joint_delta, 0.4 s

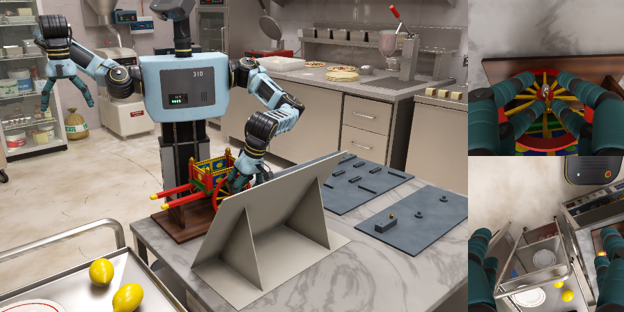R joints 45 132 -19 125 -48 98 104, 263 -395 364, 0 0 -100, 0 100 0, 112, tips 19 -66 131, 19 66 131, -19 66 131, -19 -66 131. L joints 67 19 -61 68 -100 100 -26, 519 70 116, -22 -23 -95, 36 -92 14, 22, tips 19 19 131, 19 -19 131, -19 -8 132, -19 14 134. Torso joints 715. Base. Camera 1523 -227 645, -90 25 -37, 28 96 -2

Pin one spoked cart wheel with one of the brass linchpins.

L497500498497498495497501i500500500m500506498r500494498 B500500500
